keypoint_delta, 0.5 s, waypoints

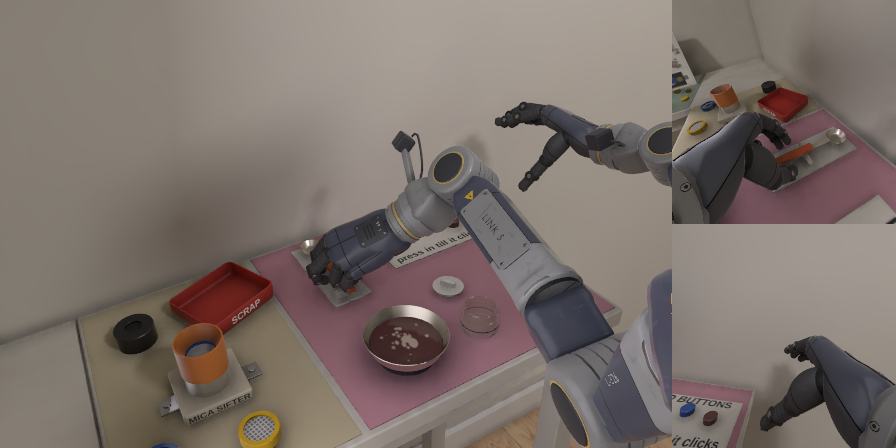R 260 422 855, -63 67 40, -15 -61 78, 96, tips 15 -12 123, 21 106 124, 4 106 125, -13 107 122, -28 104 102. L -33 504 674, -27 88 39, 92 11 37, 32, tips 15 -23 125, 24 -70 125, 6 -71 125, -10 -40 66, -21 -39 59. Base. Camera 1358, -4 53 85, 100 7 0

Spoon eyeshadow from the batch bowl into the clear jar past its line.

R500500500t500500500 L472491538555521435550533423t500500500i500500500m500500500r500500499l500500500 B500500500
